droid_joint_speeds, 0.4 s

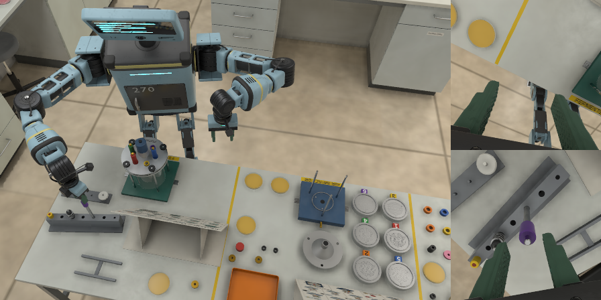R joints 114 40 -104 77 99 -83 -106, 567 -286 241, 0 0 -100, 62 79 0, 38. L joints 125 61 -95 120 -75 95 -120, 387 279 339, 0 0 -100, 1 -100 0, 60. Torso joints 486. Base. Camera 1319 226 1539, -59 4 -81, 7 100 0

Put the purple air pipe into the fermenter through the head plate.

[-0.13, -0.01, -0.01, -0.01, -0.07, 0.11, 0.01, 0.65, 0.00, 0.00, 0.00, 0.00, 0.00, 0.00, 0.00, 0.45, 0.000, 0.000, 0.000, 0.000]
